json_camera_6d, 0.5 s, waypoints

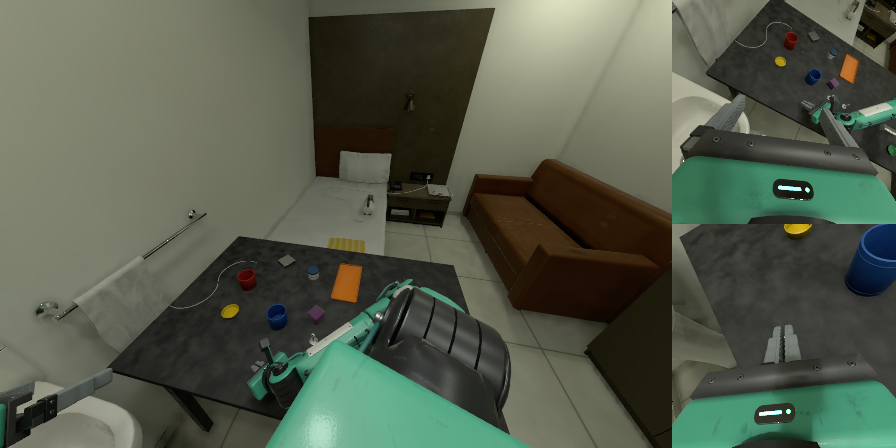R -244 441 690, -62 28 73, 62 -40 68, 4. L -410 242 334, 1 16 99, 99 -16 1, 110. Base. Camera 775, 0 -85 -53
{"right": {"position": [-0.244, 0.441, 0.690], "rotation": [-0.480, -0.875, -0.070, 0.622, -0.396, 0.675], "gripper": 0.004}, "left": {"position": [-0.410, 0.242, 0.334], "rotation": [-0.160, -0.975, 0.156, 0.987, -0.161, 0.011], "gripper": 0.110}, "base": [0.000, 0.000, 0.000]}

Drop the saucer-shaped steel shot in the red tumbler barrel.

{"right": {"position": [-0.269, 0.348, 0.705], "rotation": [-0.446, -0.892, -0.075, 0.659, -0.384, 0.647], "gripper": 0.002}, "left": {"position": [-0.410, 0.242, 0.334], "rotation": [-0.160, -0.975, 0.155, 0.987, -0.160, 0.011], "gripper": 0.110}, "base": [0.000, 0.000, 0.000]}
